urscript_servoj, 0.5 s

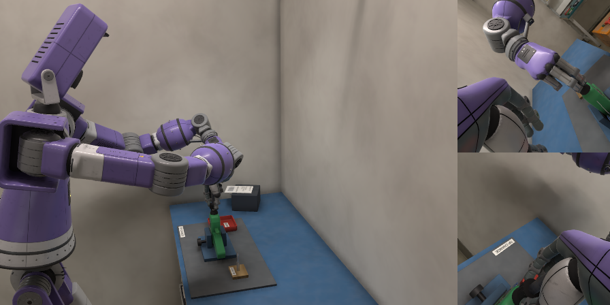R joints 87 17 -87 66 110 -63 -63, 491 35 173, 1 0 -100, -20 98 0, 20, tips 15 30 124, 24 64 125, 6 64 125, -10 43 55. L joints 59 31 -24 69 90 -80 -82, 565 165 235, 31 -29 -91, 1 95 -30, 18, tips 15 -30 125, 24 -63 125, 6 -63 125, -10 -40 66. Torso joints 526. Base. Camera 208 -1286 771, 24 93 -29, 96 -26 -4
servoj([1.5126, 0.3052, -1.5156, 1.1462, 1.9283, -1.0993, -1.0953]) # right
rq_move(203) # right
set_thumb([0.015, 0.030, 0.124]) # right
set_index([0.024, 0.064, 0.125]) # right
set_middle([0.006, 0.064, 0.125]) # right
set_ring([-0.010, 0.043, 0.055]) # right
servoj([1.0318, 0.5404, -0.4103, 1.2046, 1.5793, -1.4025, -1.4271]) # left
rq_move(207) # left
set_thumb([0.015, -0.030, 0.125]) # left
set_index([0.024, -0.063, 0.125]) # left
set_middle([0.006, -0.063, 0.125]) # left
set_ring([-0.010, -0.040, 0.066]) # left
set_torso([0.526])
set_base([0.000, 0.000, 0.0000])

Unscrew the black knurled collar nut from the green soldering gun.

servoj([1.5174, 0.1121, -1.4643, 0.7937, 1.9935, -1.4366, -1.5873]) # right
rq_move(242) # right
set_thumb([0.015, 0.049, 0.118]) # right
set_index([0.022, 0.054, 0.122]) # right
set_middle([0.006, 0.055, 0.122]) # right
set_ring([-0.010, 0.043, 0.056]) # right
servoj([1.0315, 0.5406, -0.4099, 1.2041, 1.5800, -1.4030, -1.4281]) # left
set_index([0.024, -0.063, 0.126]) # left
set_middle([0.006, -0.064, 0.125]) # left
set_base([0.000, 0.000, -0.0001])
